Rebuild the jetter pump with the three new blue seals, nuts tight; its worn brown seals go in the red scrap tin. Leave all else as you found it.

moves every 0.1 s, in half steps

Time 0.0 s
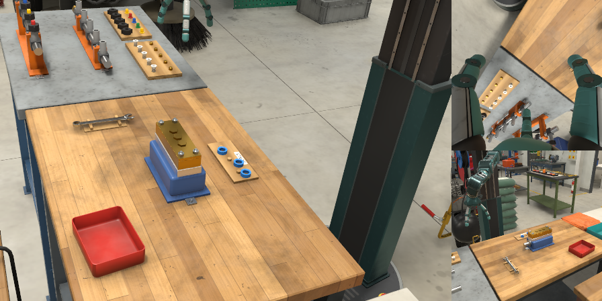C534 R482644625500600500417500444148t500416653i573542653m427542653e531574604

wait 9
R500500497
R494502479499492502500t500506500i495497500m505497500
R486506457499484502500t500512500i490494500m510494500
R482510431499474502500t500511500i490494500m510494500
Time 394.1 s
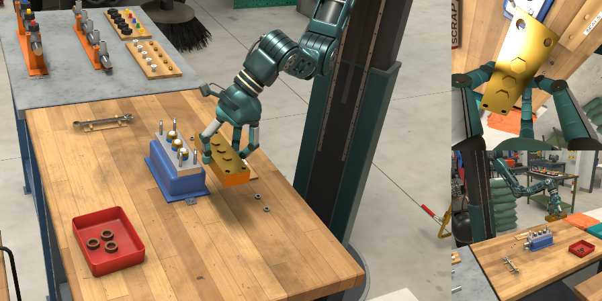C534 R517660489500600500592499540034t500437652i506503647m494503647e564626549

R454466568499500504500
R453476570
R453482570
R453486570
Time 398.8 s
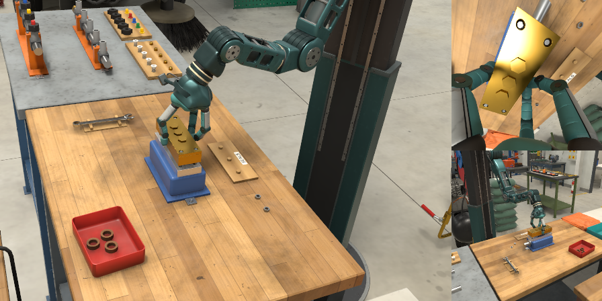C534 R493675522500600502592499539034t500437652i505503647m494503647e559632568

R503498503
R503500503
R503500503497500503500
R503504503
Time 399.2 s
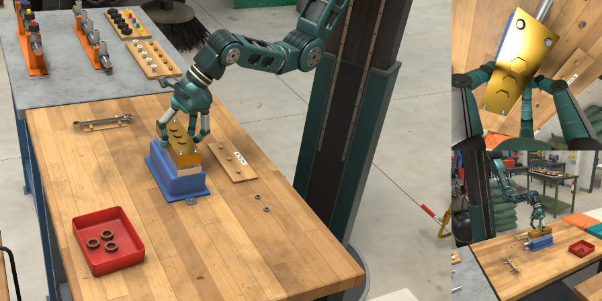C534 R492676522500600501592500539034t500437652i505503647m494503647e560633569

R503506503
R503506503
R503504503
hold
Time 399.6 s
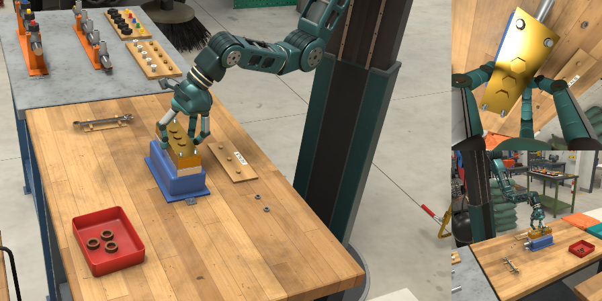C534 R492677522499600501592501539034t500437652i505503647m494503647e560633569

hold
R503514503501500496500t500545491i476486478m528484472
Rt500529499i490494494m510494494
Rt500505504i527516511m473516511
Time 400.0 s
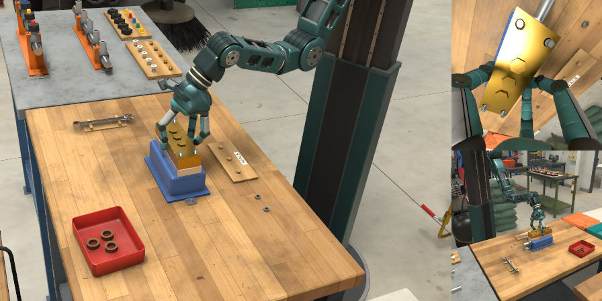C534 R492678522500600500592500540035t500437652i506503648m494504647e559633569

Rt500486503i553531510m447531510
Rt500479500i561535505m439535505
R506504502t500483498i542524497m458524497
Rt500492498i523513494m477513494
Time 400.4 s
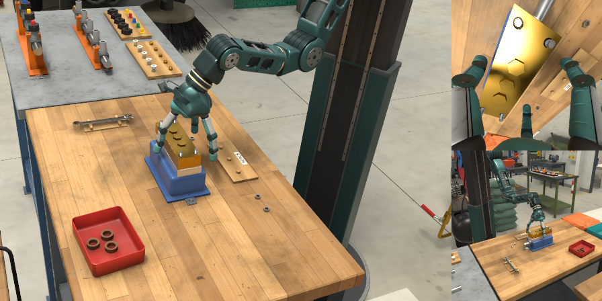C534 R493679522501600501592499539140t500417653i566538656m434538655e560633569

Ri510506496
Rt500498500
R498494499t500510500i498499499m502499499
R500476500t500517500i492496500m508496500
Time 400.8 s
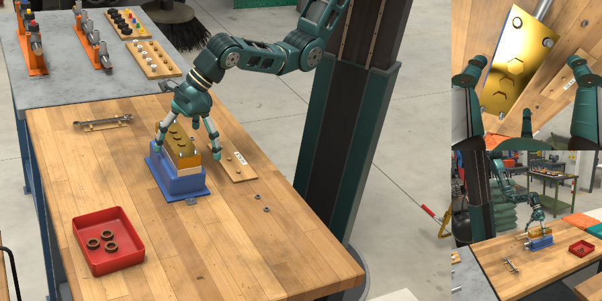C534 R493678522501600501592499539143t500422654i570540653m430540653e560633569

R500460500t500512499i491495499m510495499
R502450501t500507499i491495499m509495499
R501450508500502500500t500503499i491495499m509495499
R500460528500508500500t500504500i490494500m510494500
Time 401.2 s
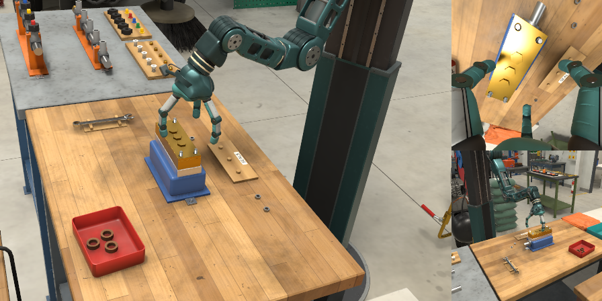C534 R493668524500600501592499538117t500433652i558533652m442533652e558632568

R499474548501512498500t500505500i489494500m511494500
R499482564501514498500t500506500i489494500m511493500
R500486570500516500500t500507500i489494500m511494500
R501490571500516500500t500508500i489494500m511494500
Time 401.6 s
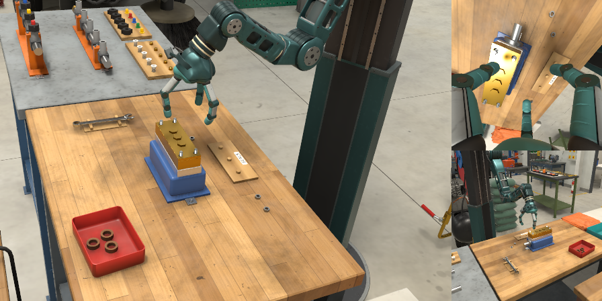C534 R493664538501600500596499527091t500441652i545526652m456526652e560634573

R501492571500516500500t500508500i489494496m511494495
R500494572502516501500t500508500i490494491m510494491
R500496572502516501500t500508500i490494486m510494486
R498498571500516500500t500511497i490494489m510494489
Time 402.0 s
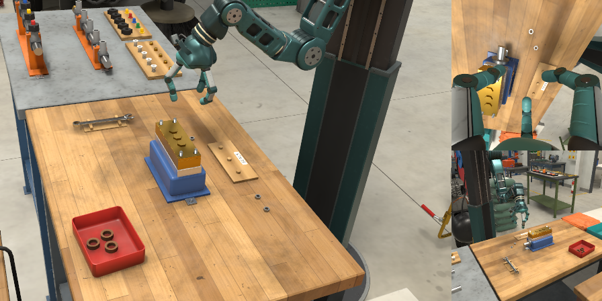C534 R493663554500600500599500516062t500451652i530517641m470517641e563636579

R501504565500516500500t500512492i490494493m510494493
R501508552500512500500t500511489i491495498m509495498
R500510534500508500500t500512488i494497499m505497500
R500506516t500511492i495497500m505497500
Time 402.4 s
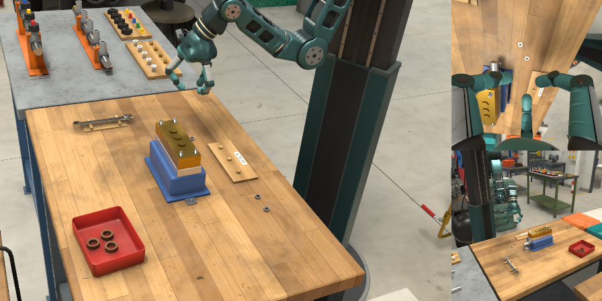C534 R493664564500600499600500508037t500468639i521512637m479512637e565638584

Rt500508496
R498500499503500500500t500506499
Rt500505499
R500500500500500500500t500505500
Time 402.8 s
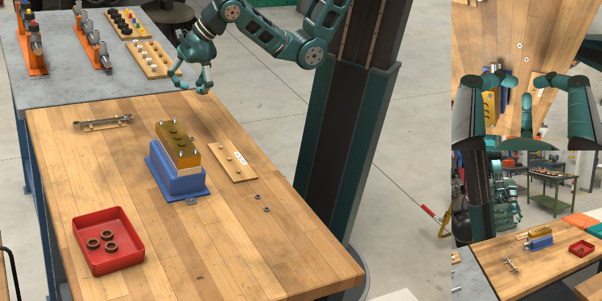C534 R493664564500600501600500508027t500476637i518511637m482510637e565638584

R500506500t500503499i498499499m502499499
R500520500t500506497i492496495m507496495
R500538500t500500499i499499500m501500500
R503560500t500500501i502501501m498501501
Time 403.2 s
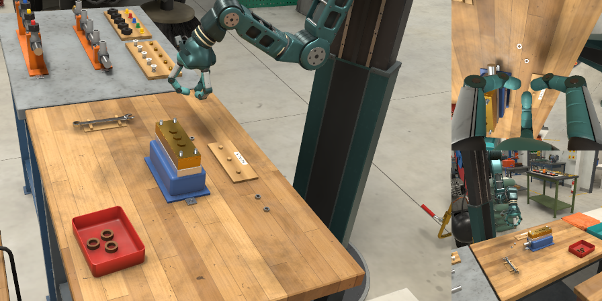C534 R493671564501600500600499507019t500480635i515508635m485509635e567638584

R500576500t500499502
R500584500m498501501
R500586500
R500582500
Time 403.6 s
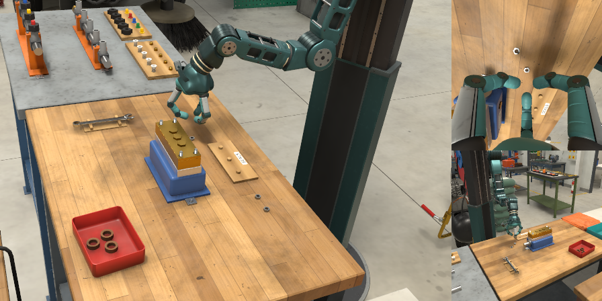C534 R493689564501600500600499507024t500479637i518510636m483510636e572639586

R500570500
R500552500
R500534500
R500516500
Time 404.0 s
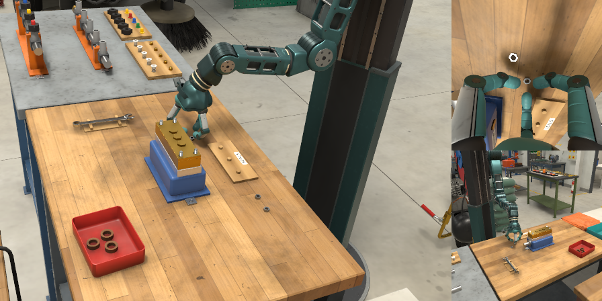C534 R493699564501600500600499507024t500479637i518510636m483510636e572640586

hold
hold
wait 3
R500502497
hold
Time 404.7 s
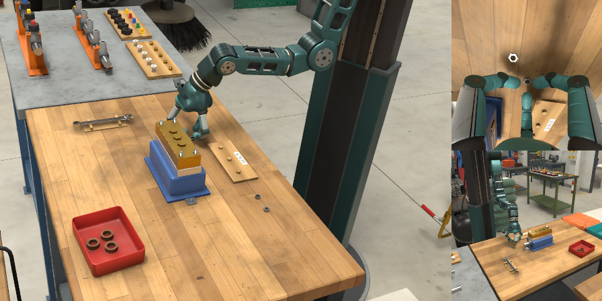C534 R493700563500600500600500507024t500479637i518510636m483510636e573640586

R498500499
hold
hold
R502510501
R502518501
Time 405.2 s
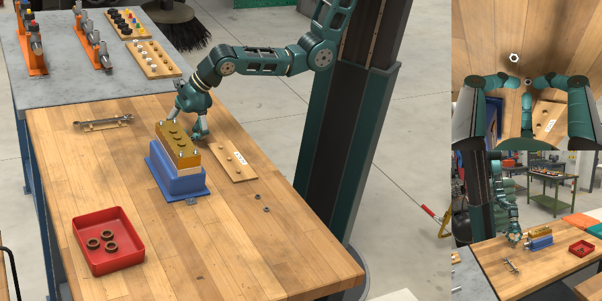C534 R493700563500600500600500507024t500479637i518510636m483510636e572640586

R502520501
R500518500
hold
R500502500
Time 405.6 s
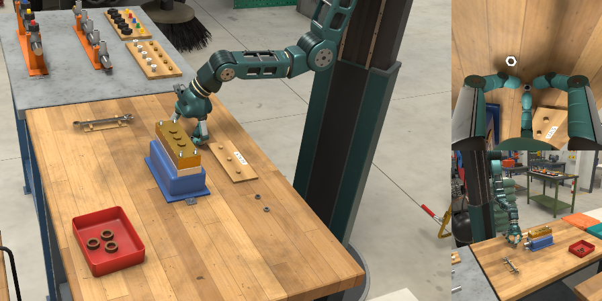C534 R493704563500600500600500507024t500480637i518510636m483510636e572640586

hold
hold
Rt500506500i496498500m504498500
hold
Rt500505500i496497500m504498500
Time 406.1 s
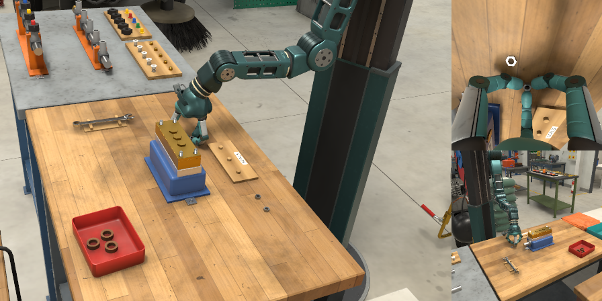C534 R493704564500600500600500507016t500485637i515508637m486508636e572640586

Rt500504500i496497500m504498500
Rt500504500i496497500m504498500
Rt500504500i496497500m504498500
Rt500500499i499499499m501499499
Rt500502498i496498497m503498497
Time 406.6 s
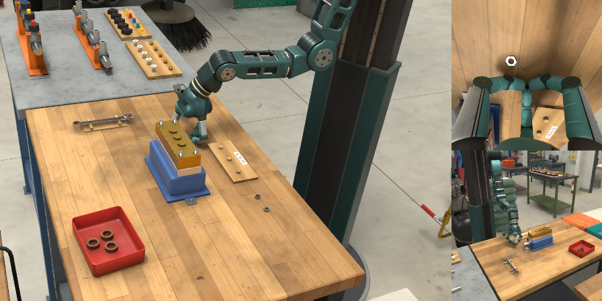C534 R493704564500600500600500507009t500488637i512507637m488507637e572640586

R500502500t500502497i496497496m504498496
hold
R500498500m503498498
R500492500
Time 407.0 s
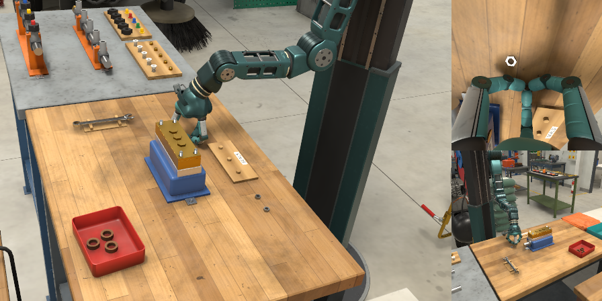C534 R493704564500600500600500507008t500488636i511506636m489506636e572640586

R500488500t500502499
R500484500i497498498
R500484500
R500484500
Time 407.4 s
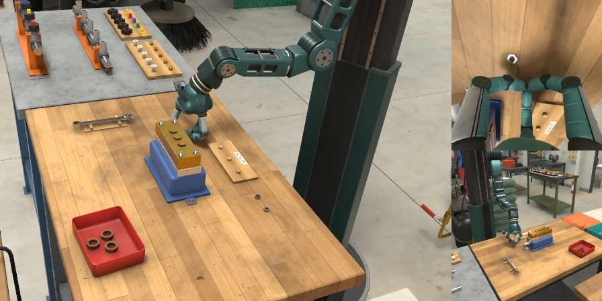C534 R493701564500600500600500507008t500488636i511506636m489506636e573640586

R500488500
hold
hold
hold
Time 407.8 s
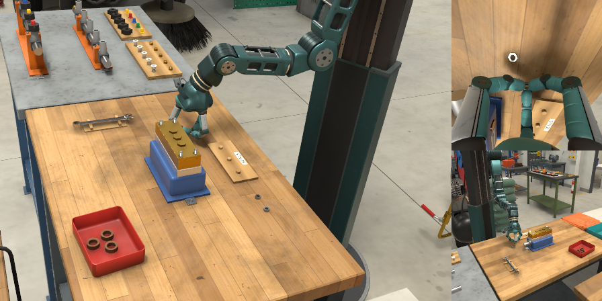C534 R493699564500600500600500507008t500488636i511506636m489506636e573640586

R498482499t500504498i495497496m506496496
R497460495500498500500t500506496i492495493m509495493
R493440484500496500500i491495493
R490428471500492500500m509494493
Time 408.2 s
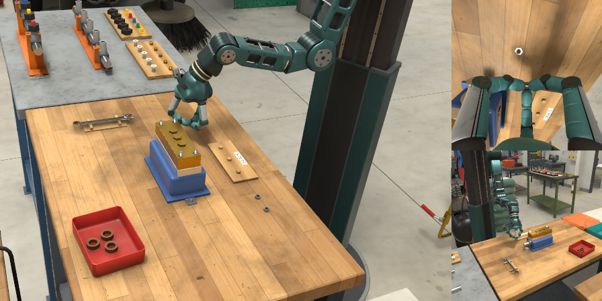C534 R492689561500600500600500510008t500488636i511506636m489506636e572639586

R483424458500488500500
R476426447501486498500m509494493
R473432436501482498500m509494493
R472442433500480500500
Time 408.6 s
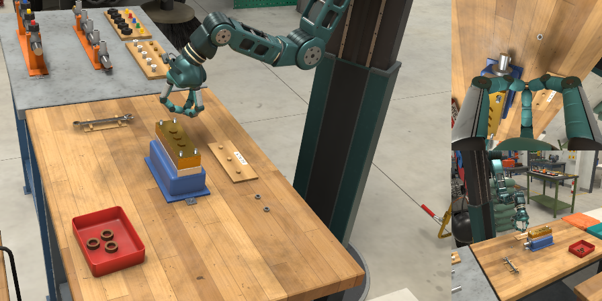C534 R487674549500600501598500522008t500488636i511506636m489506636e563636580

R474456434498482499500
R476470441498484499500
R482494459500488500500
R491514477
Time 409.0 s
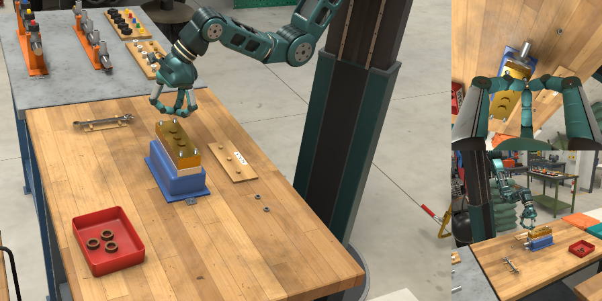C534 R482670538500600501595499532008t500488636i511506636m489506636e554632573

R498516490
hold
R502500501
hold
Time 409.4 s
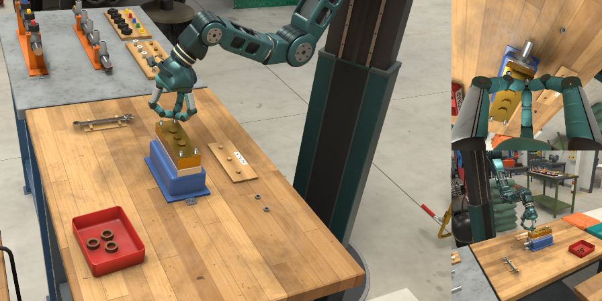C534 R482671537500600501595500532008t500488636i511506636m489506636e554632573

hold
R500500500500498500500
R499500502t500510494i487492490m513491489
R499504502t500511492i486491488m515491487
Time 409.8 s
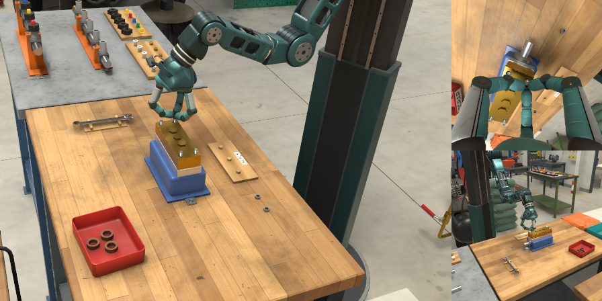C534 R482671537500600501595500533008t500488636i511506636m489506636e554632573

R499504502i485491487m515490487
R497504500m515490487
R498502499m515490486
R501502498i485491487m515490486
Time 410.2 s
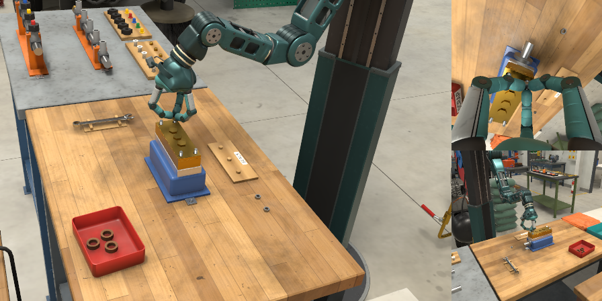C534 R482672537500600501595500533008t500488636i511506636m489506636e554632573

R502504501
hold
R499502502
R499504502
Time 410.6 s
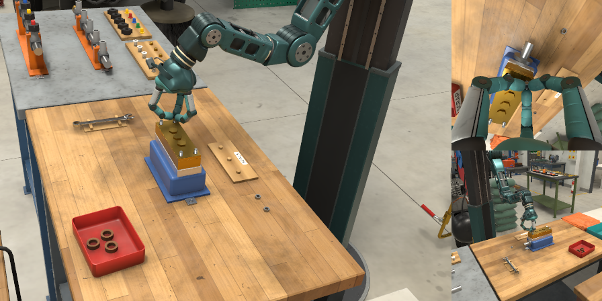C534 R482673538500600501595500533008t500488636i511506636m489506636e555632573

R500506500
R500506500
R499506502
hold
hold
